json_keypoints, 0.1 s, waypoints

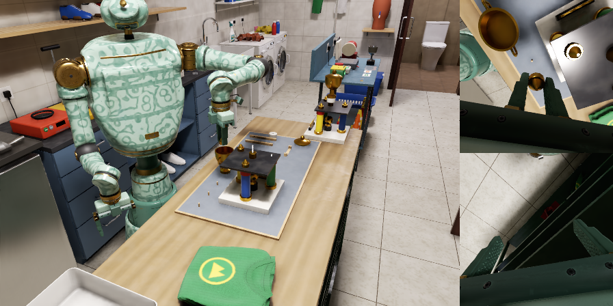R 374 -235 806, 0 0 -100, 0 100 0, 110. L 430 179 1063, -1 0 -100, 100 -7 -1, 24. Base. Camera 1391 -341 1581, -77 44 -46, 51 86 -3
{"right": {"points": [373.9, -234.8, 926.1, 373.9, -299.8, 806.1, 373.9, -169.8, 806.2]}, "left": {"points": [431.3, 178.6, 1183.0, 452.6, 177.2, 1062.8, 408.3, 180.1, 1063.1]}, "base": [0.0, 0.0, 0.000]}

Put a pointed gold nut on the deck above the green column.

{"right": {"points": [374.1, -234.8, 926.7, 374.1, -299.7, 806.7, 374.1, -169.7, 806.7]}, "left": {"points": [474.4, 214.2, 1203.5, 490.2, 217.7, 1083.6, 459.0, 210.9, 1083.5]}, "base": [-0.4, 0.5, 0.001]}
